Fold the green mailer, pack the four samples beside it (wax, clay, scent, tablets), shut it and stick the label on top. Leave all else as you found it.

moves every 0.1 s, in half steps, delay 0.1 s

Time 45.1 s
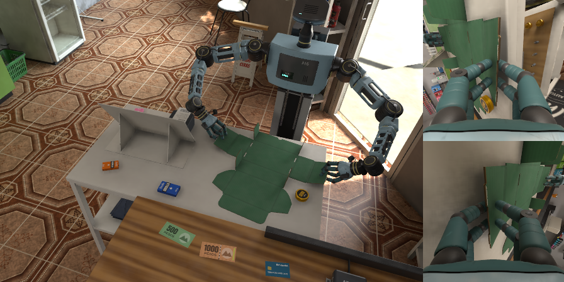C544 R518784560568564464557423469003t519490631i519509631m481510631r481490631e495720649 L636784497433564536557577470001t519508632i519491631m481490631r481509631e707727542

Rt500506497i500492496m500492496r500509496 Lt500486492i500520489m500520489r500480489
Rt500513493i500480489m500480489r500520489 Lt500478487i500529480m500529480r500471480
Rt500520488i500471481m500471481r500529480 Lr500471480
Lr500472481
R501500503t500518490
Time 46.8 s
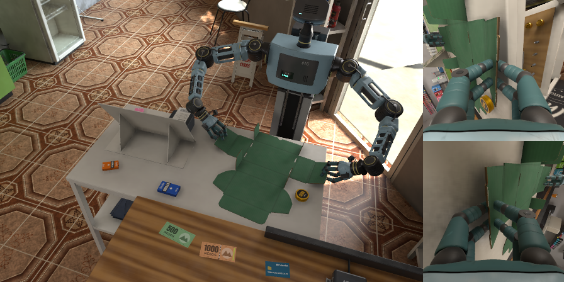C544 R519784559568564464556423470000t519493630i519506630m481507630r481493630e495720649 L636784497432564536557577470000t519506631i519493630m481493630r481506631e707727542

R523464491514496529500 L481472514480496465500
R527464489519498537500 L477472516478498461500
R531468487521498541500 L474474517478500461500
R532472485521500543500 L473478515478500461500
R533476483521500543500 L473482515479500459500
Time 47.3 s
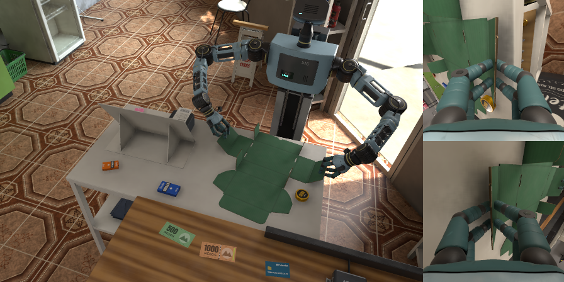C544 R522779557555579472570438464000t519493629i519506630m481506630r481494630e494717647 L633779499448581527572558463000t519506631i519493630m481493630r481506630e710722542

R533480483521500543500 L472486517479498459500
R533484483521500543500 L472488517479498459500
R536486483521498543500 L469492518479500459500
R536490483521498543500t500516492i500472481e511492416 L469494518479500459500
R537492481523500542500e516490407 L468498519479500459500
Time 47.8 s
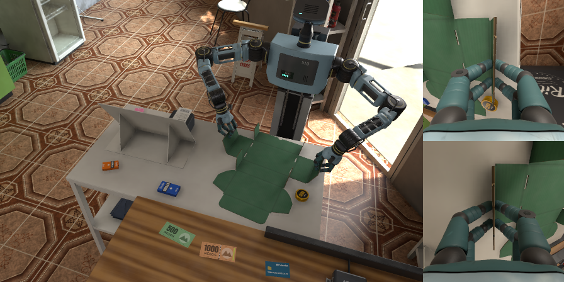C544 R528775555528595485584468457000t519494629i519507630m481507630r481494630e494715637 L629776501473595514585530456000t519505630i519493630m481493630r481506630e705719539

R537496481523500542500e523486402 L468500519479500459500
R537498481521500543500e529490399 L468504519479498459500e432492469
R539502481521498543500 L465508520479500459500
R541504479521500541500 L465512520478500461500t500482490m500529481r500474483
R532504485516500530500 L473512515483500472500
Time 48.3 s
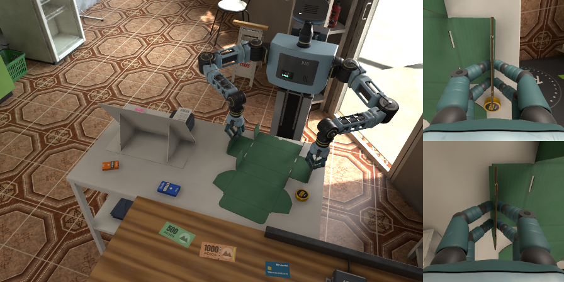C544 R534775551499600500589501454000t519494629i519507630m481507630r481494629e499713618 L623775504501600499589499454000t519505630i519492630m481492631r481505630e693717532

Rt500514493i500471480m500472481r500525484
R509500497
hold
hold
R495496504493498486500t500511495i500477486m500477486r500519489 L513502499507500514500t500487493i500523487m500524486r500481489
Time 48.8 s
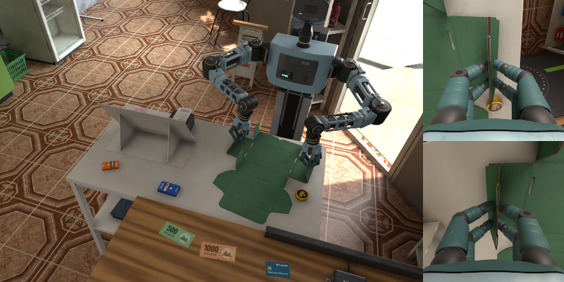C544 R537775550486599507588516455000t519494629i519507631m481507630r481495629e503713609 L620776506514599492588484455000t519505630i519492631m481492631r481505629e686717530

R486492507486498474500t500504498i500492496m500492496r500507497 L523498498514500526500t500495498i500508496m500509496r500493497
R475492512480498462500t500499500i500501500m500501500r500499500 L534496496520498538500t500501500i500499500m500499500r500501500
R473494515479498459500t500497500i500503500m500503500r500497500 L537496496521498541500t500503500i500497500m500497500r500503500
R469498518477500458500t500495500i500504500m500504500r500495500 L536496493523500542500t500505500i500496500m500496500r500505500
R469502518477500458500t500484501i500515499m500514499r500484501 L534496489521500543500t500517500i500485499m500486499r500517500
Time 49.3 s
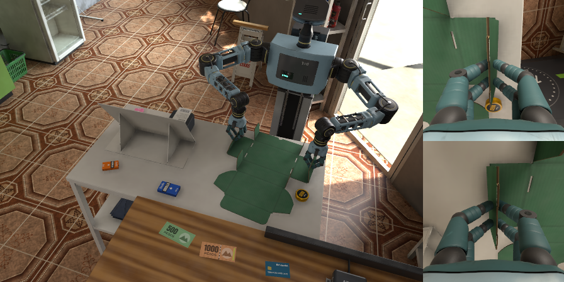C544 R534774551502600499589497455001t519493629i519510631m481510631r481493629e498714619 L623775505498600501589502455001t519506630i519489631m481489631r481506630e696718533

R467504517477500458500t500482502i500513500m500513500r500482501 L533496486521500543500t500519501i500488500m500487500r500519501
R466506518479500459500m500510500r500482501 L534500485520500542500t500513501m500491500r500519500
R468506519479500459500t500496501i500504500r500488500 L534504485521500541500t500504501r500508500
R468508519479500459500t500501500r500499500 L534506485521500541500i500499500r500500501
R468512519479500459500t500505499i500492498m500492498r500510499 L533512483521500541500r500496501
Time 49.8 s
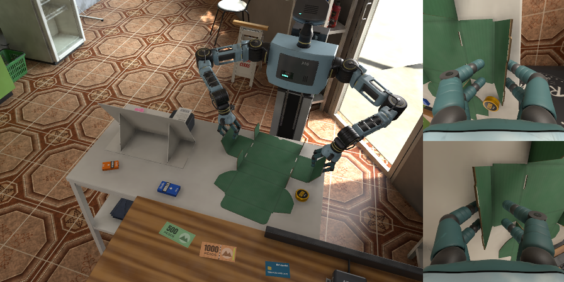C544 R529775554531594484584465458032t519474631i519523631m481523631r481472631e494716637 L629775503469594516583535457031t519525631i519477631m481477631r481527630e708719540

R469516518479500459500t500513496i500479493m500479493r500524494 L530514484519500539500t500499500
R477514513486502471500t500501500i500498500m500498500r500501500 L522512488514500529500
R486508507491502484500i500507502m500507502r500496502
Rt500494502r500491503 L506502499
Rt500497501
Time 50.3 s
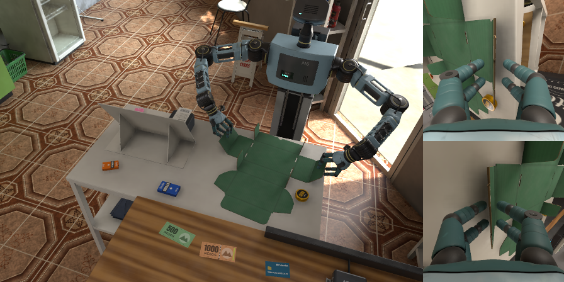C544 R524777556552581474572442463019t519480630i519516629m481516629r481481630e494717646 L634777500448581526572558463030t519523631i519477631m481477631r481524631e712721543

hold
hold
R522512488496498492500 L486512514503498509500
R540526476492496483500 L471524526506496516500
R552534470492498483500 L461534529508496517500
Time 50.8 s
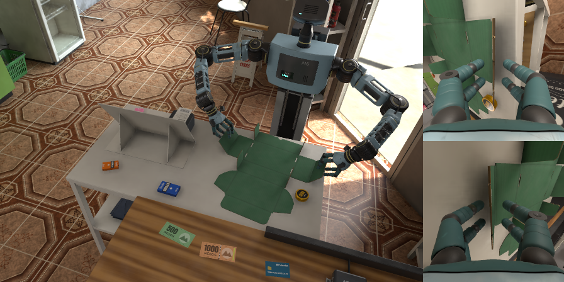C544 R525778555554580473571440464029t519477631i519523631m481523631r481477631e494717646 L633778501446579527571561464030t519523631i519477631m481477631r481523631e712721544

R548530475495498487500e504518469 L463532526507498512500e487512494
R538510482496500495500 L471514519e488504492
R529490488499500502500 L476492515498500499500e493496493
R526472491503500509500 L476472515494500491500
R528460490506500516500 L474460517491500484500
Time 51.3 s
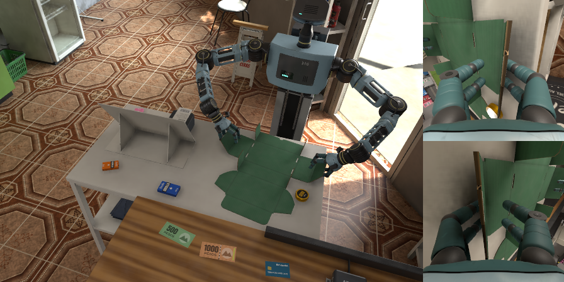C544 R533782551559575471568434467030t519477631i519523631m481523631r481476631e495720641 L626782505441575528568566467031t519524631i519477631m481477631r481524631e711723543

R534454485512500525500 L467454521488500475500
R541450482517500533500r500502500 L461450522485500468500r500498499
R545454480520500538500 L456454523482500462500t500497500
R546460478521500541500t500503500r500504499 L456460523479500459500
R546468478520500542500r500505499 L452468525479500459500t500497499i500502500m500503499r500496499
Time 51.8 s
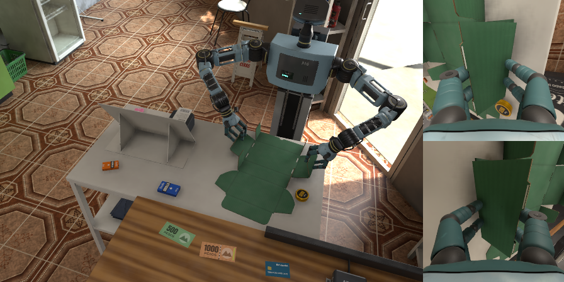C544 R539773548543588479579453461032t519474631i519523631m481523631r481473632e495717634 L620773508458588521579547461033t519526632i519477631m481477631r481526631e708720540

R549474477520500542500t499504500r500506499 L451474527479500459500t500492498i500509498m500510498r500489498
R553478475520500542500t499505499r500507499 L448478528479500459500t500492498
R557482473520500542500t500506499r500508499 L444482530479500459500i500506498m500506498
R563486470520500542500r500509499 L436488531479500459500t500494499i500503499m500504499r500491498
R567492468519500539500t500506499e569472387 L432494534481498461500e386484469
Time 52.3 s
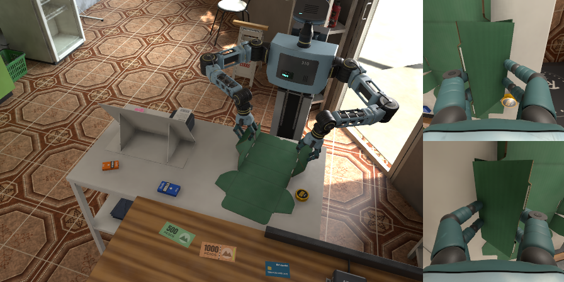C544 R548767543514599493589485456032t518475631i519524631m481523631r481474631e500712615 L612767512486599506589515456023t519523630i519484629m481484630r481523631e694716532

R553498475513500528500r500508499 L448500528486498471500e412486480
R525506488r500507499 L475506512493500488500m500502499
R474514514498500496500t500503500i500499499r500506499 L525514488501500506500t500499500m500501500r500497500
R432524536492500483500 L568524466509500518500t500501501i500498501m500499501r500501501
R406538550490500479500t500500501r500502500 L594536453511500519500t500502501i500497501m500497501r500503501
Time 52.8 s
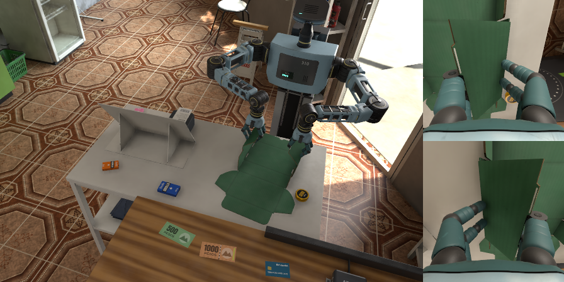C544 R553766541499600500590500456027t518481630i519523631m481523631r481481630e509708601 L607766515500600499590500456019t519520630i519484629m481485629r481519629e680713528

R403538551492500483500t500499501i500499500 L597540452510500517500t500502501i500496501m500497501
R429496537495500489500t500498501r500500501 L570496468505500511500t500502501i500496501m500497501r500502501
R459438521t500498501r500499501e482474538 L541438482t500499500i500499500m500499500r500499500
R486392510t500497500r500497501e492458512 L518390495t500501501i500496501m500495501r500502501
R496380507i500501500r500496500e501454498 L508380503
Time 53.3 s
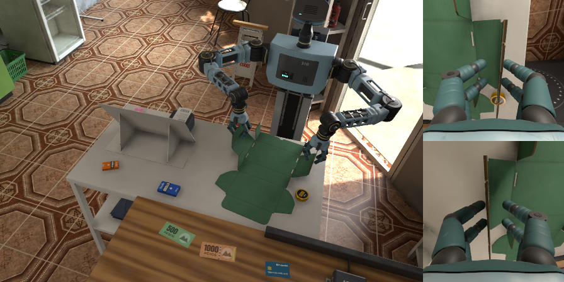C544 R538765548509599495589490456028t518479632i519523631m481523631r481481631e498710618 L621765507491599504589510456025t519522631i519481630m481482630r481521630e697715533

R499412504e502468494 L502410504e494470494
R499450502 Le495482497
Rr500499500
L500494500i500499500m500499500
hold
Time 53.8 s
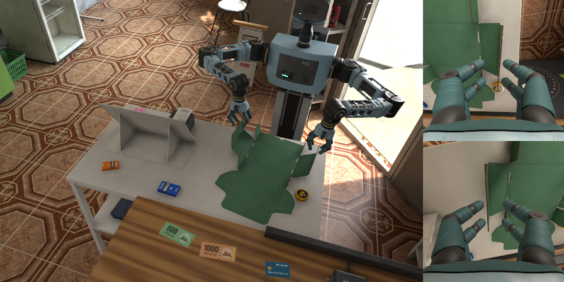C544 R538751548509599495589490456030t518477631i519523631m481523631r481477631e498703619 L621751507491599504589510456029t519523632i519478631m481478631r481523631e697709533

hold
R543490493502500501500t500488500i500512500m500512500r500488500 L502494540
R587480481502500504500t500476500i500524500m500524500r500476500 L502490576499502497500
R624470473504500505500t500477500i500523500m500523500r500476500 L505494597499502494500
R637472472504502508500 L505504593497502493500
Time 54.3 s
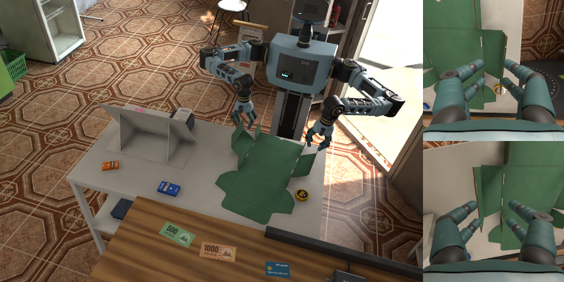C544 R545749546508600496589491456060t518461632i519537631m481537632r481464631e500703615 L621750514492600504589509456030t519523632i519477631m481477631r481523631e698709533

R630500474504502508500 L502516579498500492500
R622536480503500507500 L500524568498500492500
R612568484503500507500r500499500e567518425 L497530558498500492500e491506496
R605586487501500506500e567526432 L496534555497500493500e491502496
R583602491501500506500e556536446 L496536553497500493500e486508496
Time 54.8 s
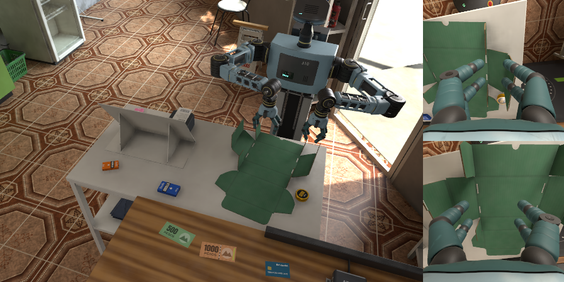C544 R571754541502600500589498455079t518452631i519548631m481547631r481452631e513702596 L622754529497600501590503456030t519523632i519477631m481477631r481523631e699710534

R558616496e543548464 L497538551497500493500e484510494
R532630500e527560482 L495538550497500493500
R512630503e513560495 L495536547497500493500
R502598504 L495526535
hold
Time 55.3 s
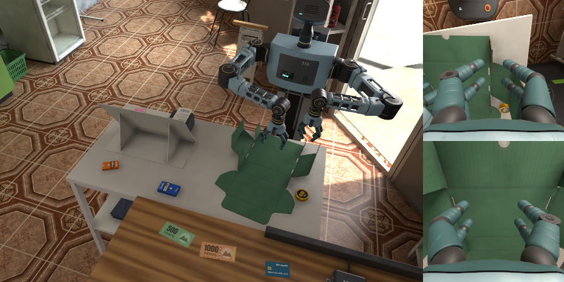C544 R581777540500600501589500455080t518452631i519548631m481547631r481452631e522711588 L621762538502600499590498456030t519523632i519477631m481477631r481523631e696711533

hold
hold
hold
L499498502498500499500
hold
hold
